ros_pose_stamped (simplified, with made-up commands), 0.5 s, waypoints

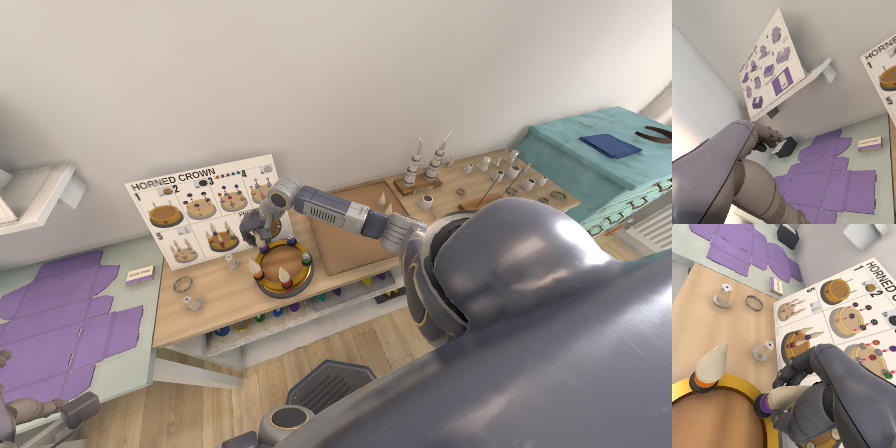R 550 -91 111, -1 0 -100, 69 73 0, 19, tips 11 28 124, 24 62 125, 6 62 125, -10 41 58, -21 40 53. L 400 329 264, 54 17 -83, -79 -24 -56, 96, tips 15 12 123, 21 -106 124, 4 -106 125, -13 -107 122, -28 -104 102. Base. Head -37 52. Camera 94 -46 697, 50 -37 -79, -60 -80 0
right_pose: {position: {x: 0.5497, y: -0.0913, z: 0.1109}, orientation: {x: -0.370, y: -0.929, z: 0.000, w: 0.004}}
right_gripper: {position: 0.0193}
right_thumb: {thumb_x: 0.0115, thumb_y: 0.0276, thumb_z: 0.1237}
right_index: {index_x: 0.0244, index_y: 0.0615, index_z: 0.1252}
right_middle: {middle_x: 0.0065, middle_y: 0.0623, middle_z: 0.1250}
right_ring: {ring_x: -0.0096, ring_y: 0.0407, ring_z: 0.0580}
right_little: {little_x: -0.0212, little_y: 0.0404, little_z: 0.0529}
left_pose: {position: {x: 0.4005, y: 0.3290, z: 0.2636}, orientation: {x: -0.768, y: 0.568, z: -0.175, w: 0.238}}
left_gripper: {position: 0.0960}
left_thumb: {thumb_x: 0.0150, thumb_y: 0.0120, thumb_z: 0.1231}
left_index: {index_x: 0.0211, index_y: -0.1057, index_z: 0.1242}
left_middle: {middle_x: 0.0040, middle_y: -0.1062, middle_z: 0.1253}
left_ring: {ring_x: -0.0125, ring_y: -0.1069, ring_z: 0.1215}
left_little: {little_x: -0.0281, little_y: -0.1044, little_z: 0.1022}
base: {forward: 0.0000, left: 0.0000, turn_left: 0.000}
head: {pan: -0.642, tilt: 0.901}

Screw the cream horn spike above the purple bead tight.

right_pose: {position: {x: 0.5497, y: -0.0913, z: 0.1109}, orientation: {x: -0.695, y: -0.719, z: 0.001, w: 0.000}}
right_gripper: {position: 0.0038}
right_thumb: {thumb_x: 0.0191, thumb_y: 0.0455, thumb_z: 0.1187}
right_index: {index_x: 0.0221, index_y: 0.0516, index_z: 0.1223}
right_middle: {middle_x: 0.0056, middle_y: 0.0531, middle_z: 0.1209}
right_ring: {ring_x: -0.0105, ring_y: 0.0415, ring_z: 0.0563}
right_little: {little_x: -0.0215, little_y: 0.0415, little_z: 0.0512}
left_pose: {position: {x: 0.4005, y: 0.3290, z: 0.2637}, orientation: {x: -0.768, y: 0.568, z: -0.175, w: 0.239}}
base: {forward: -0.0004, left: -0.0001, turn_left: 0.000}
